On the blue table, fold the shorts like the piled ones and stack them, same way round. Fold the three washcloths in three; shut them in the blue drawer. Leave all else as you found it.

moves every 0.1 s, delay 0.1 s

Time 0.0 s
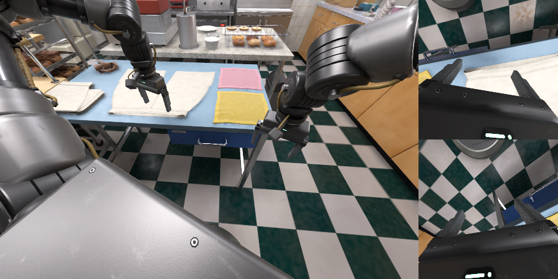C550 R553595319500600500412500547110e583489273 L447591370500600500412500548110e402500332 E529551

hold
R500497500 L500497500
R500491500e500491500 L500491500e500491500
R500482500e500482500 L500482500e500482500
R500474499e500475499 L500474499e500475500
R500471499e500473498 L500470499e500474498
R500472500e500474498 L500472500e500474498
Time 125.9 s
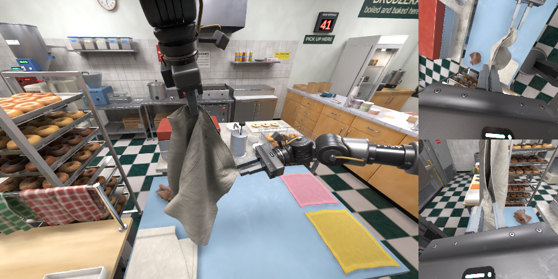C531 R526585339405529486480482596036e639547303 L492532337510594534525531408003e439477268 E488532

R501500500500499501500 L500497499500498498500
R503500501 L501498500500497498500
R507499501500500501500 L502499501499495498500
R512496501 L503499500499493498500
R520493501 L502499499499491497500
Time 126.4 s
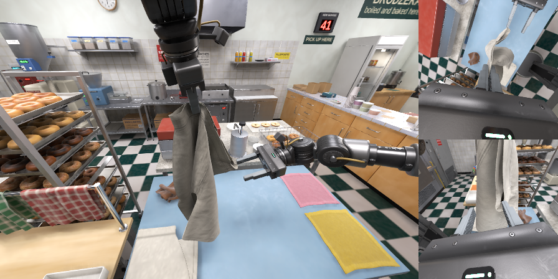C531 R529585339405527485480482596059e641548301 L493531337510594533532529410003e440477269 E489532

R525490501 L502499499500491497500
R530488501 L501499499500491496500
R532487503 L501499499499491496500
R533487503 L501499500499491497500
R530488503 L501499500499491497500
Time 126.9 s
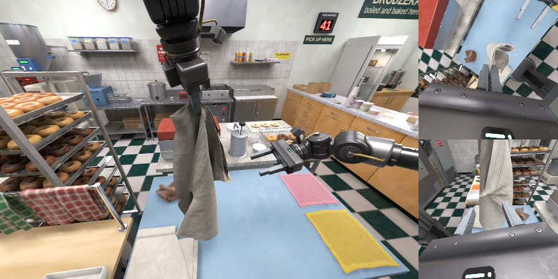C531 R544579341405527485480482596059e647549292 L493531337510594534547525415003e440478270 E488532

R519492501
R508496501
hold
hold
hold
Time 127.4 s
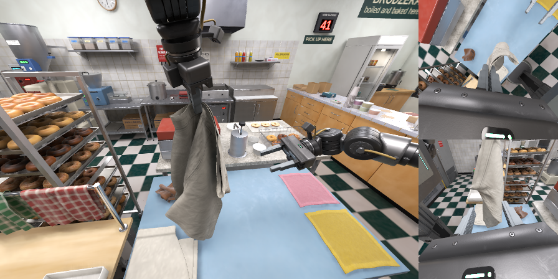C531 R549577341405527485480482596059e648549290 L493531337510594534551524418003e440478270 E488532

hold
L501499499500499500500
hold
L501499499
hold
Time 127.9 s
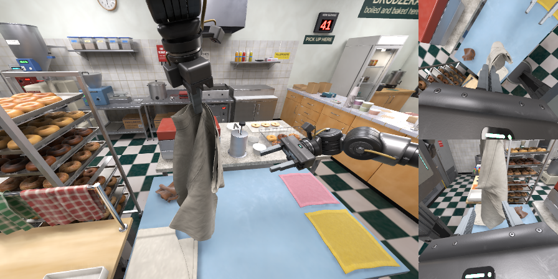C531 R549577341405527485480482596059e648549290 L494531337510594534552524418003e441478270 E488532

hold
hold
hold
hold
hold
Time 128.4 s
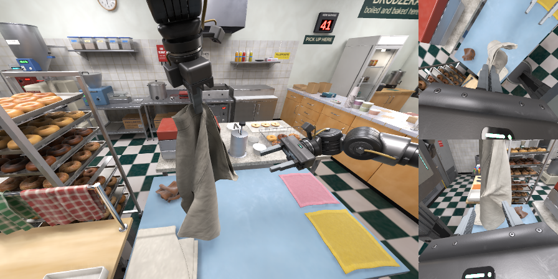C531 R549577341405527485480482596059e648549290 L494531337510594534552524418003e441478270 E488532

hold
hold
R500495499 L500499499499495497500
R500491499 L500499500498489495500e498500500
R501488500 L500499500498486494500e499498498
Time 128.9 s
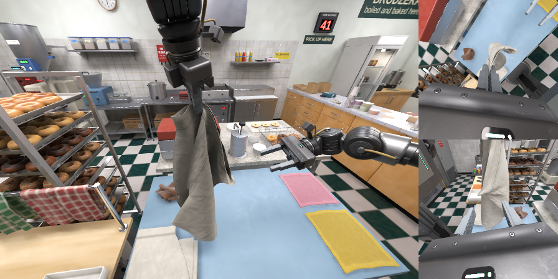C531 R549575341405527485480482596059e648549289 L494531337511594533560521423003e441479271 E488532

R501488500 L500499500498485494500
R501487500501500499500 L501499499498485493500
R501487500 L501499499498485493500
R501488500 L501499499498486493500
R501488500 L500499500498486494500e499500499
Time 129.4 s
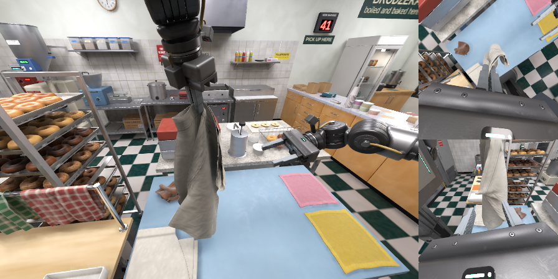C531 R549570341405528485479481596059e648548289 L494531337513594533577512437003e439479272 E488532

R501488500 L500499500498485494500
R501487500 L501499499498485494500e499499498
R501487500501500500500 L501499499498486493500
R501488500 L500499500498486493500
R500488500 L500499500498486493500
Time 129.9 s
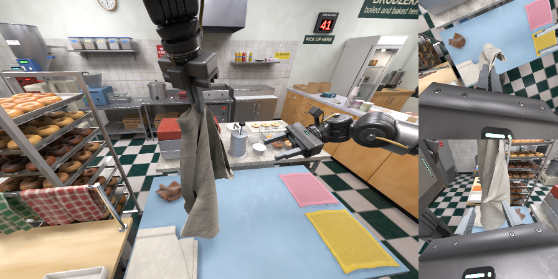C531 R550564342405528485479481596059e648547289 L495531337515593533590501457003e438479272 E488532

R500488500e499493499 L500499500498485494500
R501488500 L500499500498485494500e499499499
R501488499501500499500 L501499499498485494500
R501488499 L501499499498486494500e498499498
R501487500 L501499499498486493500
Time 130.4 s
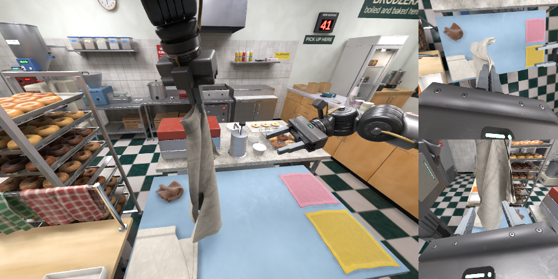C531 R550558342406529486479480596059e648544288 L495531337516593533598490481003e437480273 E488532

R500488500 L500499500498486493500
R500488500 L500499500498485493500
R500488500 L501499500498486494500e499500500
R501488500 L501499499498485494500e499497497
R501488500501500500500 L501499499498485494500
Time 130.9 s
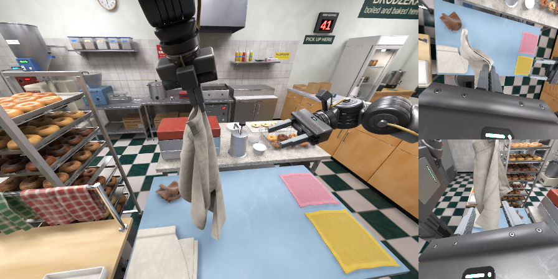C531 R551553342406530486479480596059e648542288 L496531337518592534598479506003e436480273 E489532

R501488499 L501499499498486494500
R500487500 L501499499498486493500
R499487500 L500499500498486493500
R498488501500500499500 L500499500497485494500
R498489500501500499500 L501499500496486494500e502499499
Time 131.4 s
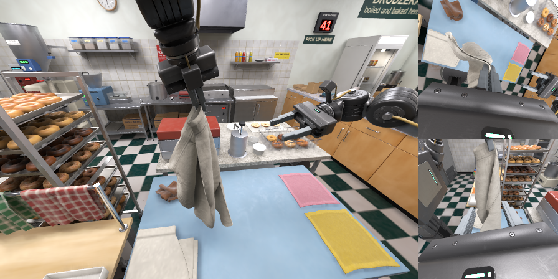C531 R551547342406530486479479596059e648541288 L496531338520592535590469530003e434481274 E488532

R498488499 L502499499496486494500e502497496
R498487499 L502499499497486494500
R497487499 L502499499497486494500
R495488499501501500500 L501499500497486493500
R494489500 L501499500497486493500
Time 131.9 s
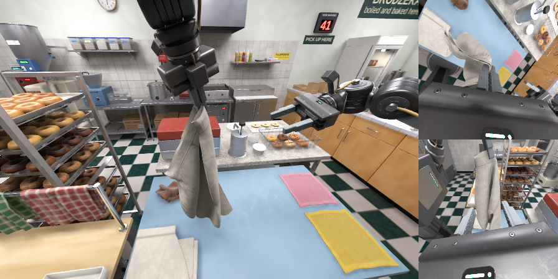C531 R550541342406531487480478595059e646538290 L497531338521592534577463552003e434481275 E488532

R493488500 L500499500496486494500
R493487500501500500500 L501499499496486494500e501499499
R493488499 L502499499496485494500e500497496
R493488498 L503499499497485494500
R492488498501500499500 L502499499497486493500
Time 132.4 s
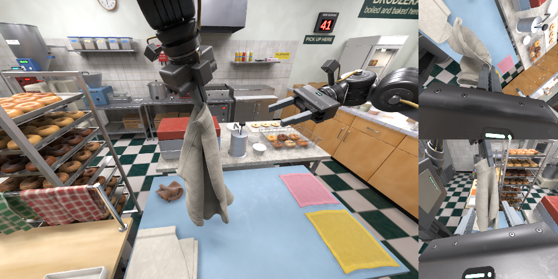C531 R546536342406531487480477595059e645536291 L498531338522591534558460571003e434481275 E488532

R491488499 L501499500497486493500
R491488500 L500499500496486493500
R490488500 L501499500496486494500
R491488499501500500500 L502500500496486494500e501500499
R491488499 L503499499497486494500e500498496
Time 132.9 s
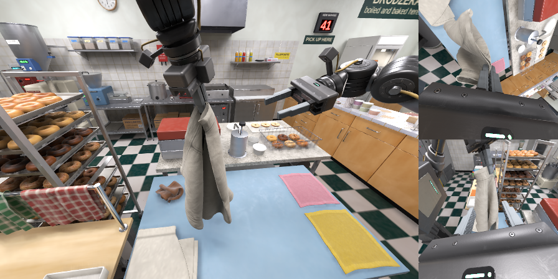C531 R542529342406532488480476595059e643532293 L499531338524591534533460585003e433483276 E489532

R492487498 L503499499497486494500
R491487498 L502498499497486494500
R490488499501500500500 L501499500496486493500
R490488500 L501500500496486493500
R491489500 L501500500497486494500
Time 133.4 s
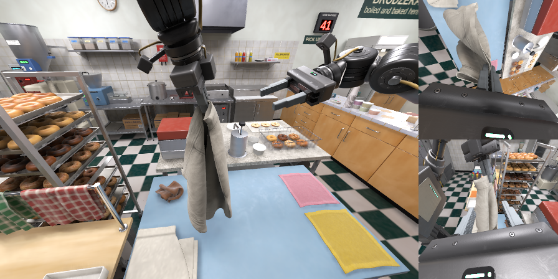C531 R538524342406532488479475595059e640529295 L500531338526590534510462592003e432483277 E488532

R494492499 L501499500498491496500
hold
hold
hold
R500500500
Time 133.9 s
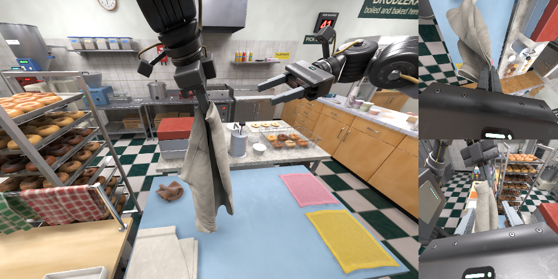C531 R536522341406532488480475595059e639528296 L500531338527590535502464593003e432484278 E488532

hold
L499500500500499500500
R498498499 L500499499500497499500e500497497
R496494499501501499500 L501499499498493497500e500495495
R493490499 L502498499497489495500
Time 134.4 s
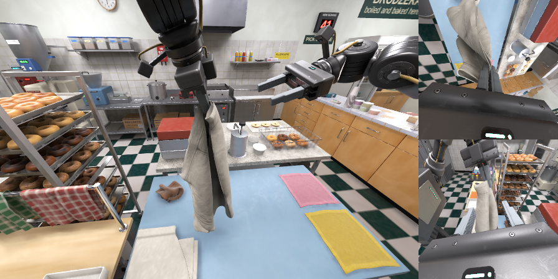C531 R536521341406533489480475595059e639527296 L500531338526590535497464593003e432483277 E488532

R492487498 L501499499497486494500
R492489499 L501500499497488494500e499501500
L500500500498492496500
hold
hold
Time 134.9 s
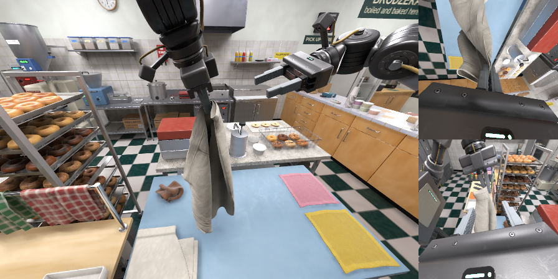C531 R533517341406533489480475595059e637524297 L501531338527589536480469593003e432483277 E489532

hold
hold
hold
hold
L498499499
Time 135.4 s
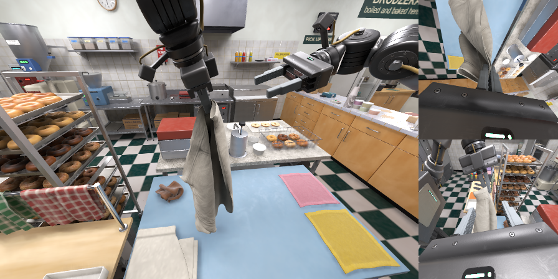C531 R533517341406533489480475595059e637524297 L501531338527589536480469593003e432483277 E488532

L498499499
hold
hold
hold
hold
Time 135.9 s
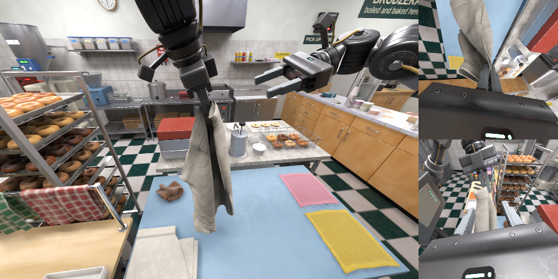C531 R533517341406533489480475595059e637524297 L501531338527589536480469593003e432483277 E488532

hold
hold
hold
hold
hold
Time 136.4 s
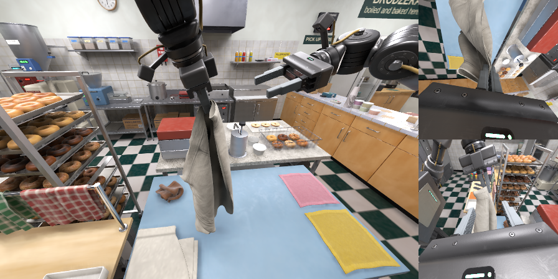C531 R533517341406533489480475595059e637524297 L501531338527589536480469593003e432483277 E488532

hold
hold
hold
hold
hold
